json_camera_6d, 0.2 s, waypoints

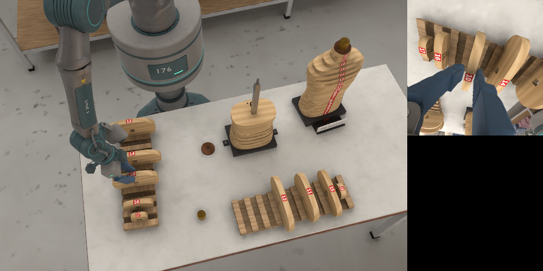R -250 120 1277, 30 41 86, -15 -87 47, 23. Base. Camera 1283, -5 -48 -88
{"arm": {"position": [-0.250, 0.120, 1.277], "rotation": [-0.941, 0.273, 0.201, -0.152, -0.869, 0.471], "gripper": 0.023}, "base": [0.000, 0.000, 0.000]}

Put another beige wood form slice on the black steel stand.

{"arm": {"position": [-0.248, 0.129, 1.293], "rotation": [-0.941, 0.273, 0.200, -0.152, -0.868, 0.473], "gripper": 0.023}, "base": [0.000, 0.000, 0.000]}
